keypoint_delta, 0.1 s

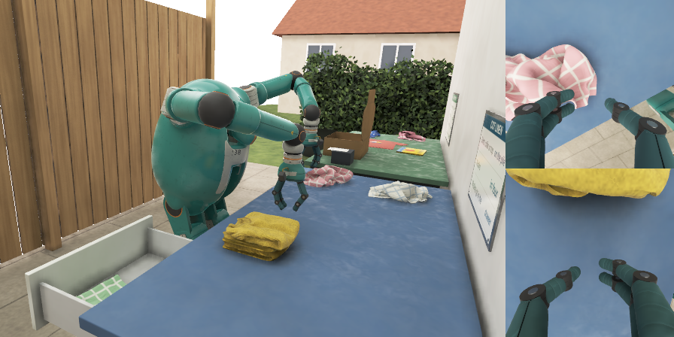R 137 404 1058, 0 100 0, -89 0 45, 26, tips 0 -22 145, 12 21 147, -12 21 147. L 270 378 1524, 1 100 0, -90 1 -44, 44, tips 0 31 146, 12 -30 147, -12 -30 147. Base. Camera 1290, 1 26 97, 100 -4 0

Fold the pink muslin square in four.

R500500500504500498496500502t500500500i500500500m500500500 L501505502510500504490500497t500493499i500505499m500505499 B500500500
